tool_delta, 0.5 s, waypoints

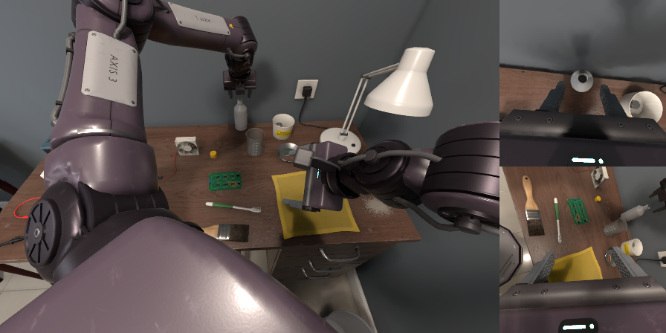R 93 353 256, -39 75 53, 16 -51 85, 96. L -39 428 709, -4 87 50, 100 0 8, 58. Camera 1344, 0 78 63, 100 0 0

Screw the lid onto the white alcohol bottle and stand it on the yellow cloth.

R500500500 L500500549500500500495
